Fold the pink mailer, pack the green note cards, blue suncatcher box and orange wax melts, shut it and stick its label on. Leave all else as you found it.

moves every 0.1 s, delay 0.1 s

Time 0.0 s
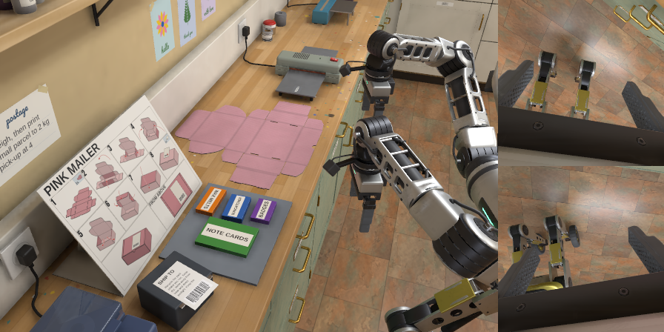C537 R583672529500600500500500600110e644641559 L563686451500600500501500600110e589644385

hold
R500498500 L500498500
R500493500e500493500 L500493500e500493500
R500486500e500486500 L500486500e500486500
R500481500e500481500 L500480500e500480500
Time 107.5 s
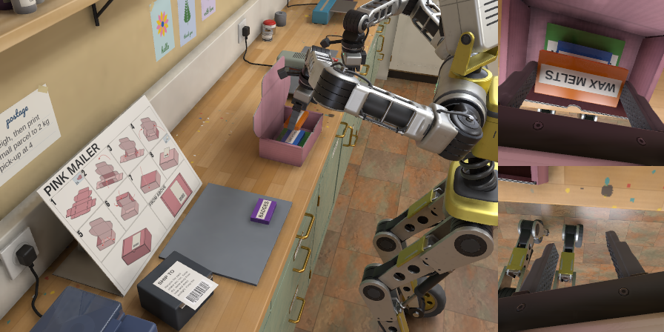C537 R579681595500600500506500600060e633626643 L536694565479597509540500591099e548627488

L499525502
L500521500
L500516500
L500509500
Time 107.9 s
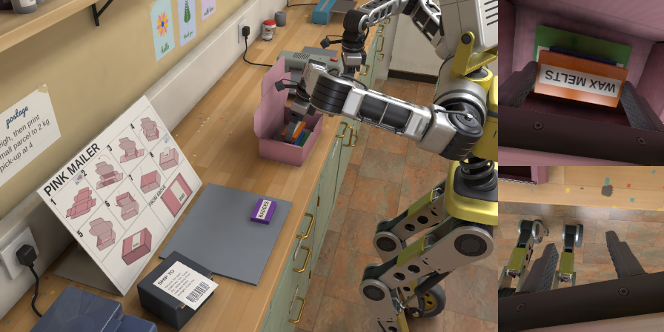C537 R579681595500600500506500600060e633625643 L535705566478597510540500591099e547631491

hold
hold
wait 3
L500499499
hold
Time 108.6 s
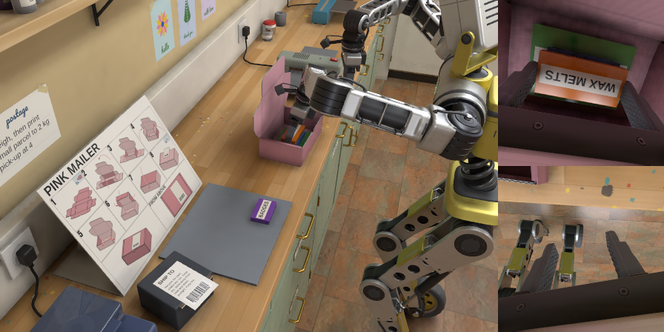C537 R579681595500600500506500600060e633625643 L535707566478597510540500591099e547633491

hold
hold
L500500500500500500511
hold
hold
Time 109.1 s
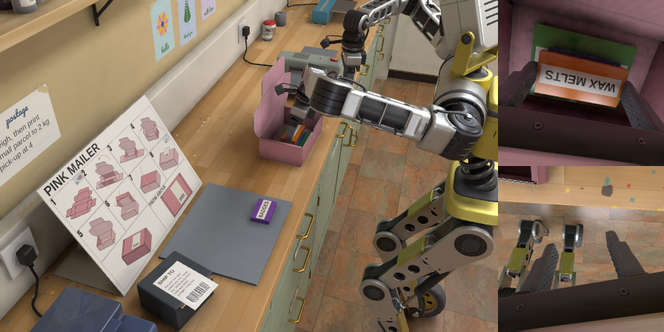C537 R579681595500600500506500600060e633625643 L535707566478597510540500591110e547633491

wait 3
L500498500
L500494500
L500484499
L501472499
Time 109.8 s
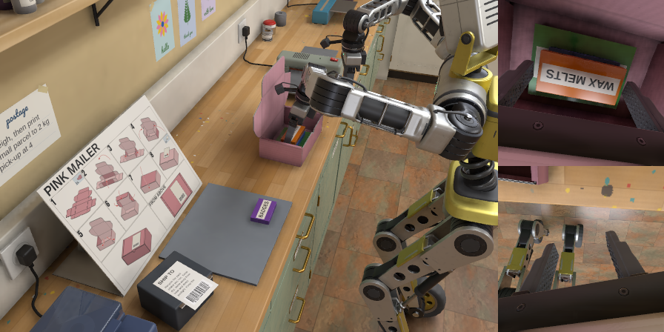C537 R579681595500600500506500600060e633625643 L535706566478597510540500591110e547632491

L503466492499500499500
L507468479498500496500
L509475466498498493500
L508480457497496492500
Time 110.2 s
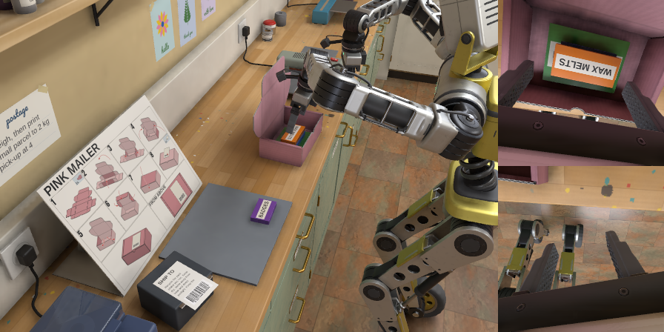C537 R579681595500600500506500600060e633625643 L537691559482598508540500592110e548625482

L507484451497494492487e503492458
L506486448497493492500e506493455
L505487446497492491463
L505487446496491491500
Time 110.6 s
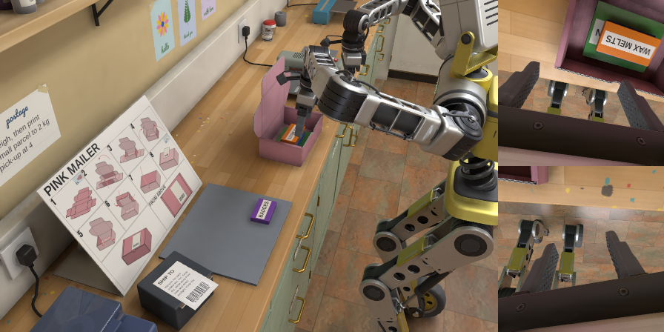C537 R579681595500600500506500600060e633626643 L540685541491599504533499594097e549623467

L504490458497493493500
L502495480
hold
hold
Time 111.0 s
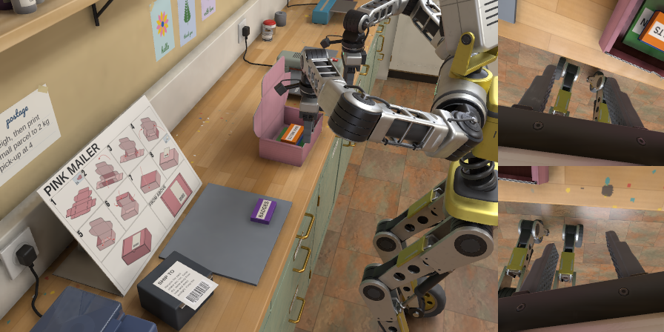C537 R579681594500600500506500600060e633626643 L541681525500600501524499597060e552623453

hold
hold
hold
L499501500
hold
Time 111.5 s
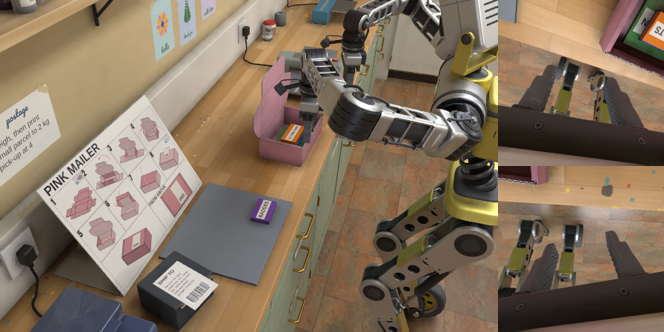C537 R579681595500600500506500600060e633625643 L541681525500600500524500597060e552623453

hold
hold
R493495505496516501500 L490493496505486497500
R485491510492531502496 L480486492510473494495
R481488512489537501500 L475484491512468491500e507504479
